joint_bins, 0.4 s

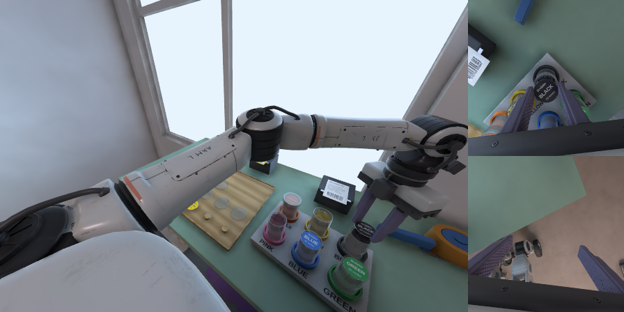R joints 151 78 -119 111 -67 114 -120, 330 -400 273, 0 0 -100, -42 -91 0, 128. L joints 99 3 -95 55 -80 91 19, 557 15 133, 0 0 -100, -54 -84 0, 46. Torso joints 310. Base. Camera 131 66 503, 58 63 -52, 73 -68 0

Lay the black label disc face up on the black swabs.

128 128 128 128 128 128 128 255 124 129 126 130 126 123 127 84 128 128 128 128
